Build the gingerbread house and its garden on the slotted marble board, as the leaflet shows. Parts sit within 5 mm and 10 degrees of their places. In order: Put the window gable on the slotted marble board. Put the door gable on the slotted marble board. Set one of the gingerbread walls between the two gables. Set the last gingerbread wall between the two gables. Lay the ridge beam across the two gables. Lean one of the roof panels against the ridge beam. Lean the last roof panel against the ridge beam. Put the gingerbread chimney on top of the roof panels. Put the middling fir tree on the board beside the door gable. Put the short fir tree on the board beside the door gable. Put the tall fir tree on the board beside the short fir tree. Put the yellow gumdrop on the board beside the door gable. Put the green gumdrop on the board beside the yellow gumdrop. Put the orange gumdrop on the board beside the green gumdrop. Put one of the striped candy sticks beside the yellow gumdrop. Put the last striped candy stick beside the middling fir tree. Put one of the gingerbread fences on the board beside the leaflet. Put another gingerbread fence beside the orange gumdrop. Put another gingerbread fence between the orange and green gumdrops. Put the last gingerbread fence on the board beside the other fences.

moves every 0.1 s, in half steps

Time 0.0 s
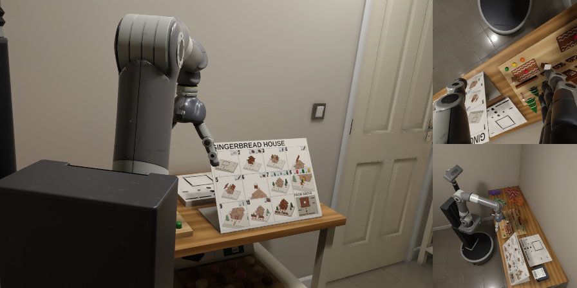C515 R484578509500600500401500516152t500408676i530590678m500590678r470590678e474501411

hold
R500496500
R500486500e500486500
R500472500e500470500
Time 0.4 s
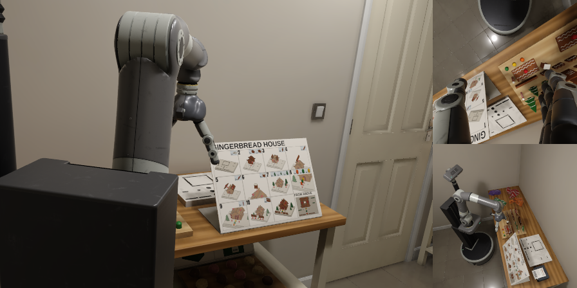C515 R484576509500600500401500516152t500408676i530590678m500590678r470590678e474500411

R500460500e500460500
R500450500e500458500
R500448500e500458500
R500456500e500460500
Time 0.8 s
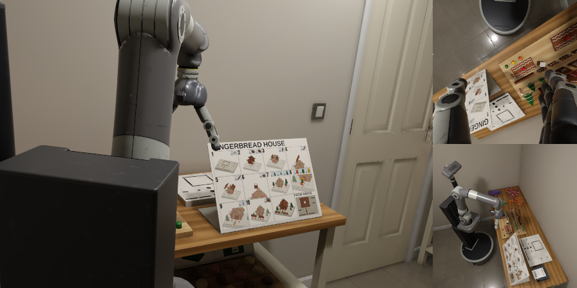C515 R484564509500600500401500516152t500408676i530590678m500590678r470590678e474491411

R500460500e500460500
R500462500e500460500
R500462500e500460500
R500462500e500460500
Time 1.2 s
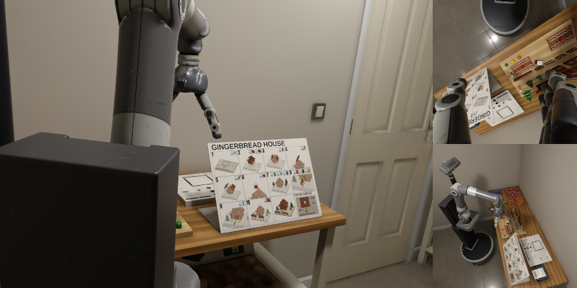C515 R484556509500600500401500516152t500408676i530590678m500590678r470590678e474482411

R500460500e500460500
R502458498e500460500
R502460498e500460500
R500464500e500460500
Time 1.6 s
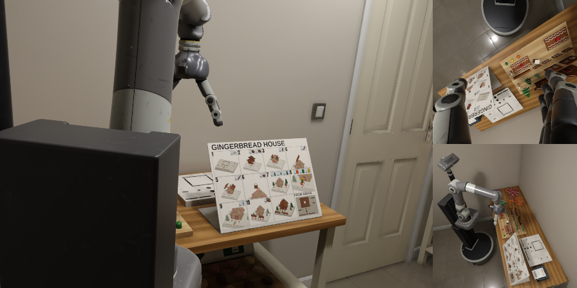C515 R484547509500600500401500516152t500408676i530590678m500590678r470590678e474473411

R500472500e500460502
R500484500e500472502
hold
hold
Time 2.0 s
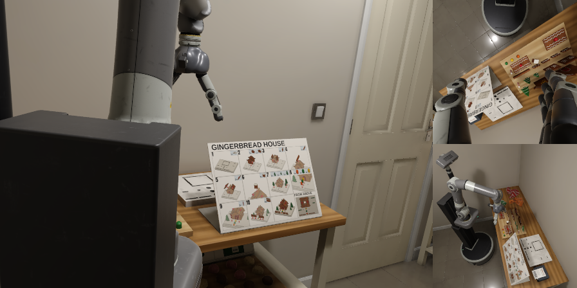C515 R484544509500600500401500516152t500408676i530590678m500590678r470590678e474467411

hold
R500498500
hold
B500500497
B500500490
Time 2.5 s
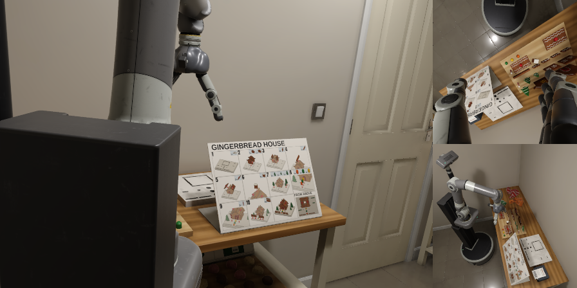C515 R484544509500600500401500516152t500408676i530590678m500590678r470590678e474467411

B500500479
B500500467
R504500500 B500500457
B500500448
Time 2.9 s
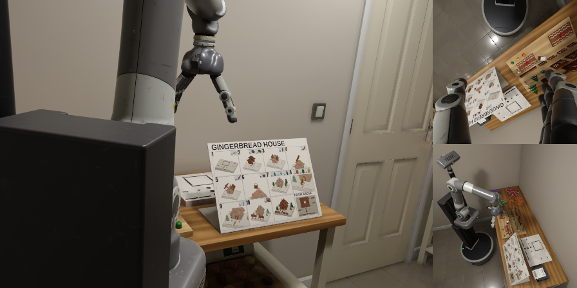C515 R496544507500600500403500525152t500408676i530590678m500590678r470590678e477467410

B500500441
B500500434
B500500429
R502498499 B500500425
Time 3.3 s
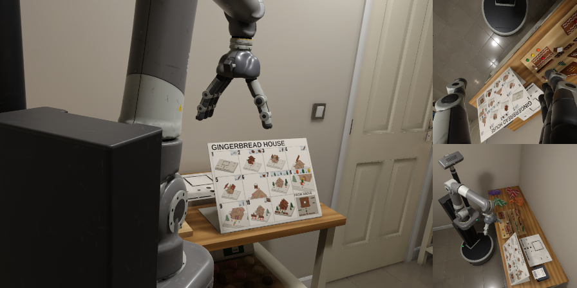C515 R521544499500600500410500544152t500408676i530590678m500590678r470590678e483467408

B500500423
B500500423
B500500425
B500500427
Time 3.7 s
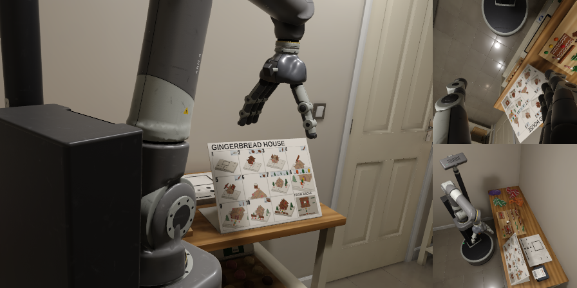C515 R548544484500600500423500564152t500408676i530590678m500590678r470590678e489467405

B500500432
B500500438
B500500446
R499500501 B500500454
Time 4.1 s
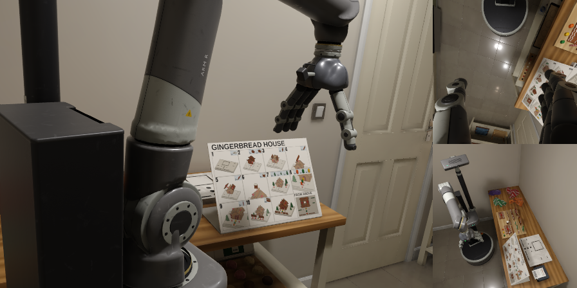C515 R566544467500600500437500577152t500408676i530590678m500590678r470590678e494467401

B500500464
B500500474
R499500502 B500500485
R497500503 B501500495
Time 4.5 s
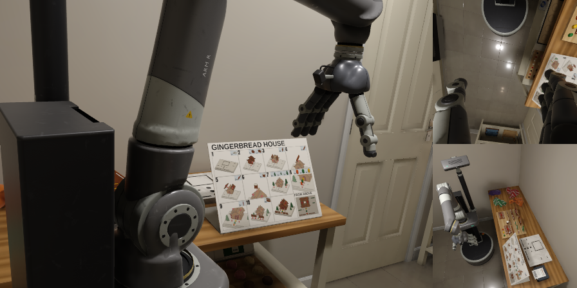C515 R573544459500600500444500583152t500408676i530590678m500590678r470590678e495467399

B507500500
R500500500 B515500501
B524500501
B533500501
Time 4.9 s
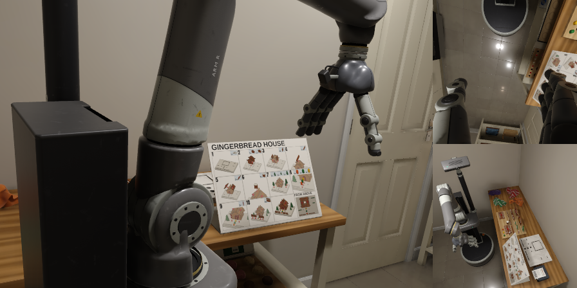C515 R578544462500600500443500583152t500408676i530590678m500590678r470590678e500467402

B541500501
B548500500
B554500500
B559500500
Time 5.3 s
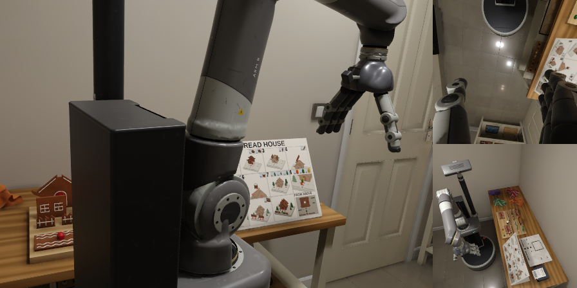C515 R595544474500600500443500582152t500408676i530590678m500590678r470590678e517467414

B563500500
B566500500
B568500500
B568500500
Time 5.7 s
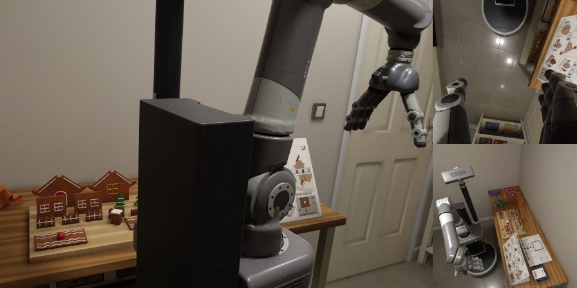C515 R619544491500600500443500582152t500408676i530590678m500590678r470590678e541467430

B567500500
B565500500
B562500500
B557500499
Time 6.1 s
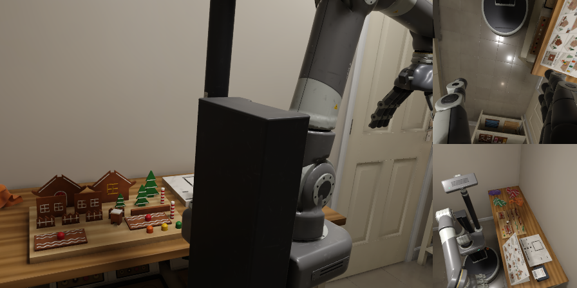C515 R643544507500600500443500582152t500408676i530590678m500590678r470590678e565467447

B552500499
B546500500
B538500500
B530500500
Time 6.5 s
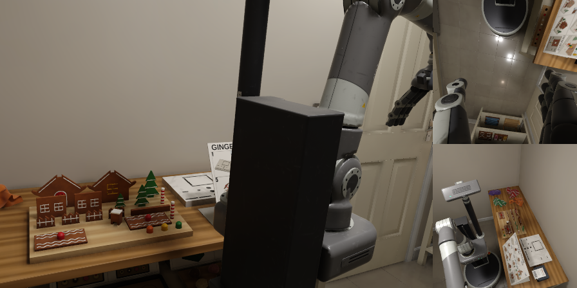C515 R660544519500600500444500583152t500408676i530590678m500590678r470590678e582467458

B521500500
B512500500
B505500501
B501500505
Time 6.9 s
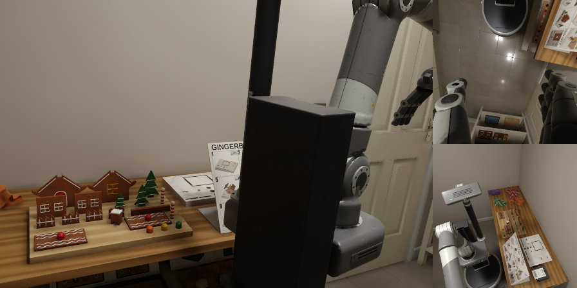C515 R665544522500600500444500583152t500408676i530590678m500590678r470590678e588467462

B499500512
B499500521
R499500502 B500500529
B500500535
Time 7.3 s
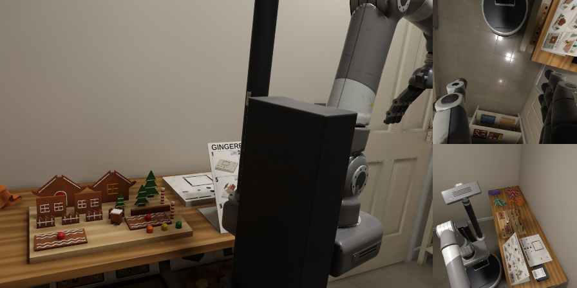C515 R660544528500600500439500579152t500408676i530590678m500590678r470590678e586467463

R499500501 B500500542
B500500549
B500500555
B500500560
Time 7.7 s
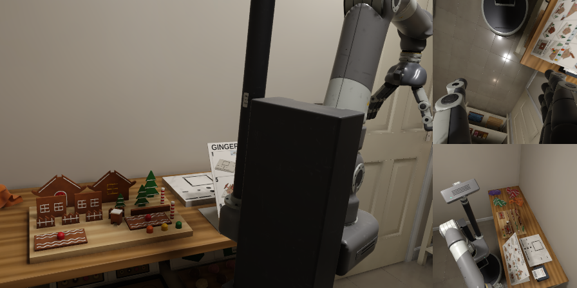C515 R647544542500600500428500569152t500408676i530590678m500590678r470590678e583467467

B500500565
R498500501 B500500570
B500500573
B500500576
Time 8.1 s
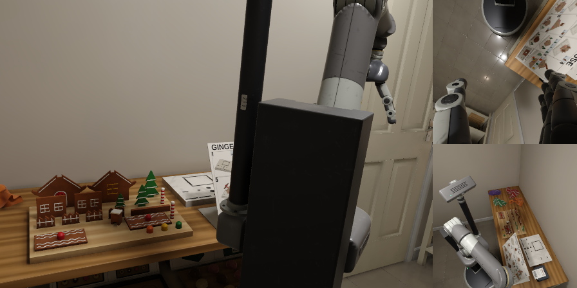C515 R624544558500600500415500552152t500408676i530590678m500590678r470590678e578467471

B500500579
B500500581
B500500581
B500500581
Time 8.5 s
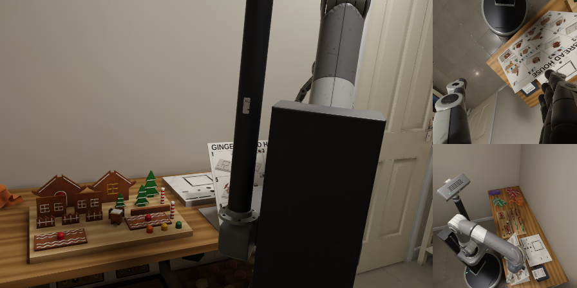C515 R594544569500600500404500530152t500408676i530590678m500590678r470590678e571467474

B500500581
B500500580
B500500578
B500500575
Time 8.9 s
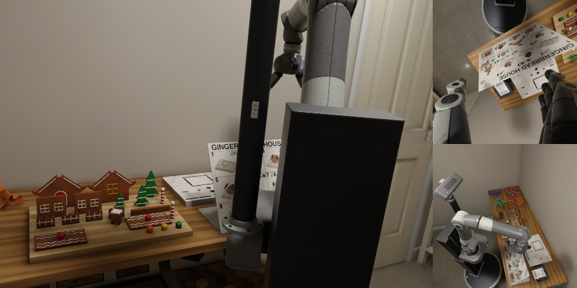C515 R562544573500600500400500505152t500408676i530590678m500590678r470590678e563467475

B500500571
B500500567
B500500562
B500500557
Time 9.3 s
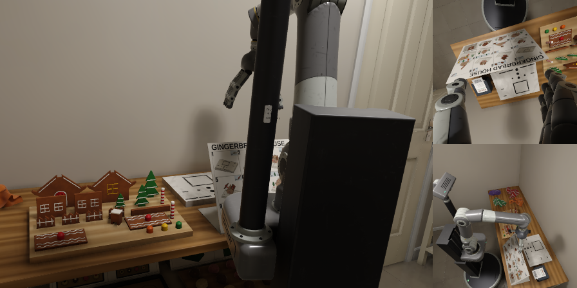C515 R538544571500600500401500487152t500408676i530590678m500590678r470590678e556467474

B500500552
R502500501 B500500545
B500500538
B500500531
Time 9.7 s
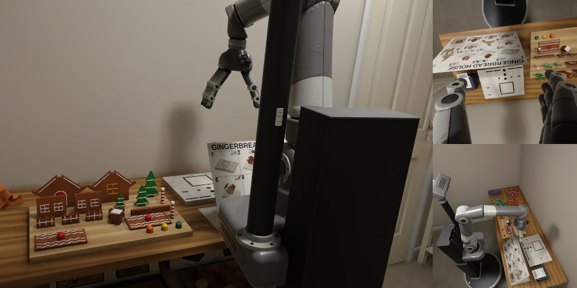C515 R517544565500600500404500470152t500408676i530590678m500590678r470590678e552467473

R502500501 B500500524
B500500516
R504498502 B500500508
hold
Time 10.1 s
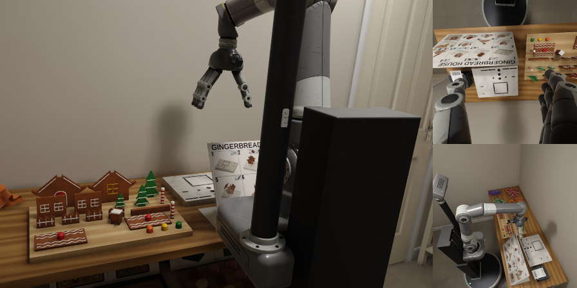C515 R511544562500600500406500465152t500408676i530590678m500590678r470590678e551467472

hold
hold
hold
R500486500
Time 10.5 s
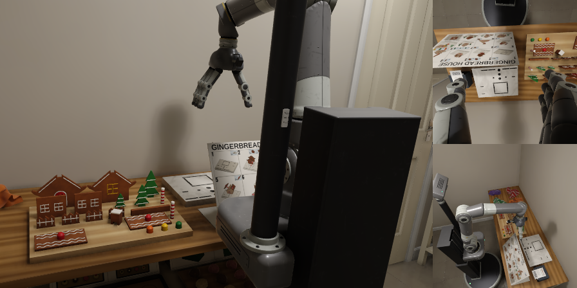C515 R511544562500600500406500465152t500408676i530590678m500590678r470590678e551467472

R498474499
R486482498
R471500500500502500500t500504500i500496500m500496500r500496500
R459516499500516500500t500512500i500488500m500488500r500488500
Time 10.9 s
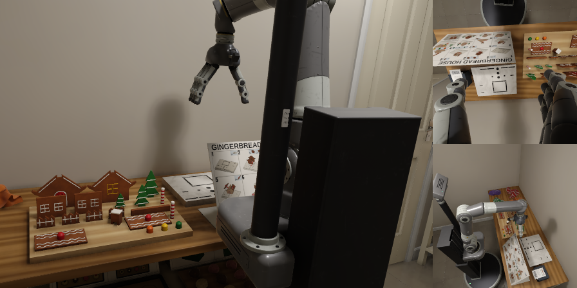C515 R507541562500600500405500468152t500410676i530587679m500587679r470587679e550468473

R450528499499530502500i500489500m500489500r500489500
R431544497501538503500t500510499i500490499m500490499r500490499
R411558496501544503500t500508499i500490499m500490499r500490499
R399566495500546504500t500507500i500489500m500489500r500489500
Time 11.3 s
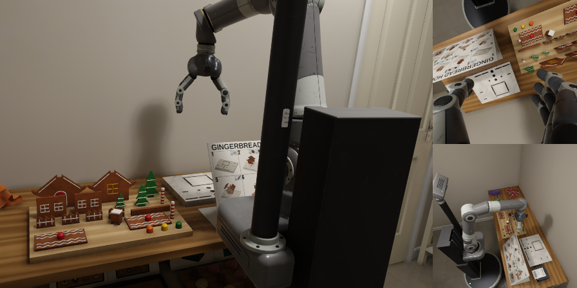C515 R490552562499600500400499499125t500423676i530571678m500571678r470571678e545469478

R397566494500546504500t500506500i500488500m500488500r500488500
R399566495502546505500t500507500i500488500m500488500r500488500
R399566495502546505500t500508500i500488500m500488500r500488500
R399566495502544505500t500508499i500488500m500488500r500488500
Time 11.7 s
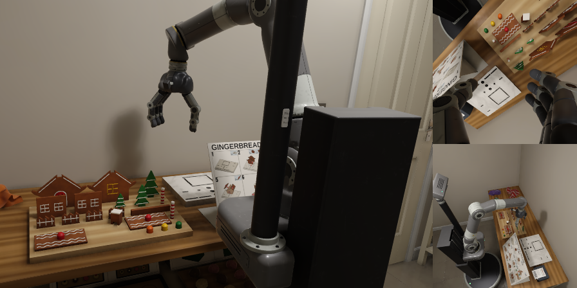C515 R468566561497600501406497534102t500431676i530557678m500557678r470557678e535473487

R399566495502544505500t500509499i500488500m500488500r500488500
R399566495504546506500t500510500i500488500m500488500r500488500
R399566495505546504500t500511500i500488500m500488500r500488500
R399566495505546504500t500511500i500488500m500488500r500488500
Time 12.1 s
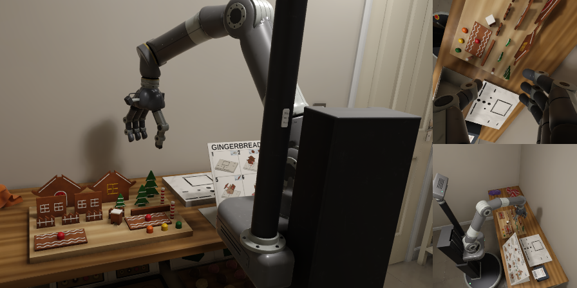C515 R445581560496600504424495564077t500442676i530542678m500542678r470542678e520481494

R398566497505546504500t500511500i500488500m500488500r500488500
R405562496505546504500t500512500i500488500m500488500r500488500
R416558496505546504500t500512500i500488500m500488500r500488500
R431550497505536504500t500512500i500488500m500488500r500488500
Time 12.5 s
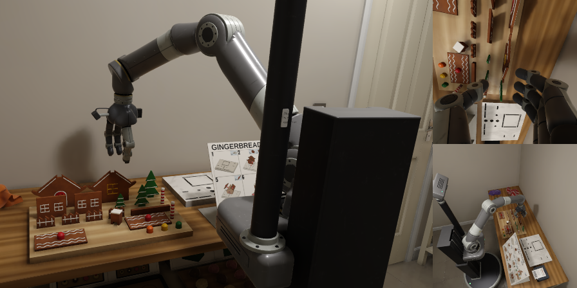C515 R425595559497600507451492587049t500456676i530528678m500528678r470528678e504493497

R447544500503522503500t500512500i500490500m500490500r500490500
R467536500t500512500i500495500m500495500r500495500
R482530501501502503500t500512500i500496500m500496500r500496500
R492516498t500512500i500498500m500498500r500498500
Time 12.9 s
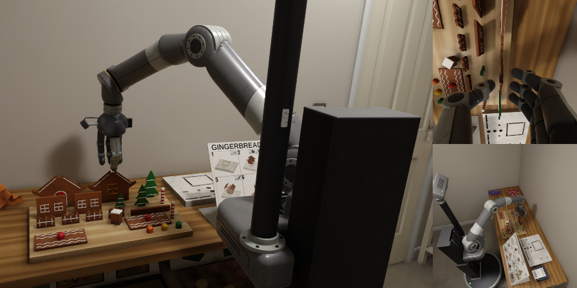C515 R418603559497600508457491590027t500469676i530520678m500520678r470520678e496500499

Rt500502500r500499500
Rt500505498i500496499m500496499r500496499
Rt500504500i500499500m500499500r500499500
R501500503t500505500i500501500m500501500r500501500
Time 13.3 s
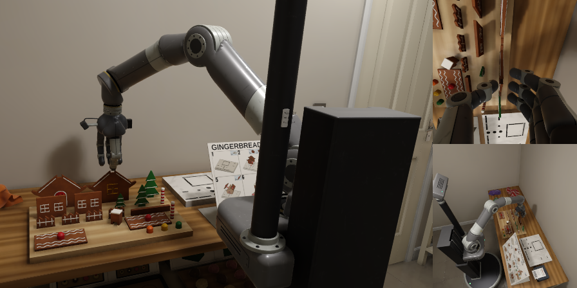C515 R418603559496600509457491590019t500475675i530518678m500518678r470518678e496500498

Rr500502500
Rt500503499i500499499m500499499r500499499
Rt500508496i500495498m500495498r500495498
Rt500502500i500499500m500499500r500499500
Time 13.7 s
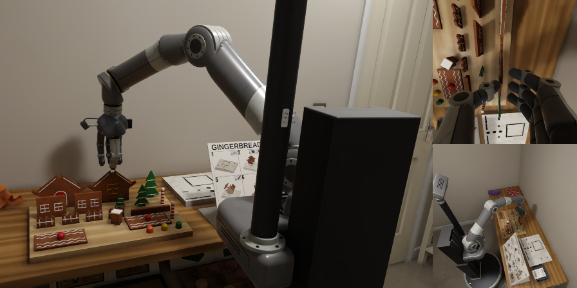C515 R418603559496600509457491590012t500481674i530516677m500516677r470516677e496500499

R501500503t500505499i500498500m500498500r500499500
Rt500507498i500497499m500497499r500497499
R500500500t500498502i500503501m500503501r500502501
R502508496r500503501
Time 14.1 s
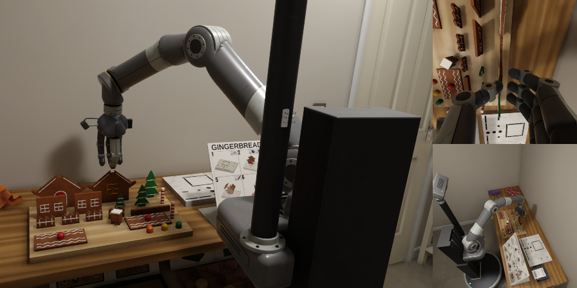C515 R418603559496600509457490590010t500483674i530516677m500516677r470516677e496500499

R507524494
R506542496t500497501
R503552497
R503552499
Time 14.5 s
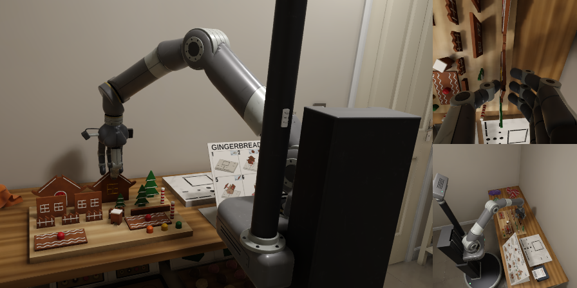C515 R419613558496600508457491590017t500479676i530519678m500519678r470518678e495502500

R502538501
R500522500
hold
hold
